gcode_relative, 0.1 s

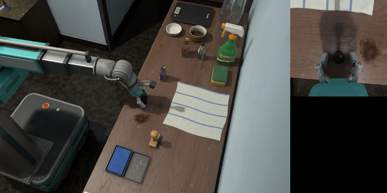R 130 -732 18, 5 -43 -90, -99 -12 0, 53. Camera -450 -972 953, 53 21 -82, 34 -94 -3

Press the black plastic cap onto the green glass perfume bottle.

G91 G1 X0.0 Y0.0 Z0.0 A0.0 B0.0 C0.0 S12.8
